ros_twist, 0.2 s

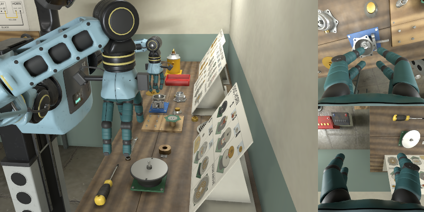R 359 -362 352, 0 0 -100, 0 100 0, 112, tips 19 -66 131, 19 66 131, -19 66 131, -19 -66 131. L 296 494 118, 0 -1 -100, -25 -97 1, 26, tips 19 21 131, 19 -21 131, -19 -21 131, -19 21 131. Base. Camera 504 -878 644, -13 90 -41, 99 13 -3

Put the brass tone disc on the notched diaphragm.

right_twist: {linear: {x: 0.001, y: 0.002, z: 0.000}, angular: {x: 0.00, y: 0.00, z: 0.00}}
right_gripper: {position: 0.112}
right_thumb: {thumb_x: 0.000, thumb_y: 0.000, thumb_z: 0.000}
right_index: {index_x: 0.000, index_y: 0.000, index_z: 0.000}
right_middle: {middle_x: 0.000, middle_y: 0.000, middle_z: 0.000}
right_ring: {ring_x: 0.000, ring_y: 0.000, ring_z: 0.000}
left_twist: {linear: {x: -0.072, y: 0.233, z: -0.001}, angular: {x: 0.01, y: 0.01, z: 0.25}}
left_gripper: {position: 0.027}
left_thumb: {thumb_x: 0.000, thumb_y: 0.000, thumb_z: 0.000}
left_index: {index_x: 0.000, index_y: 0.000, index_z: 0.000}
left_middle: {middle_x: 0.000, middle_y: 0.000, middle_z: 0.000}
left_ring: {ring_x: 0.000, ring_y: 0.000, ring_z: 0.000}
cmd_vel: {linear: {x: 0.000, y: 0.000}, angular: {z: 0.00}}
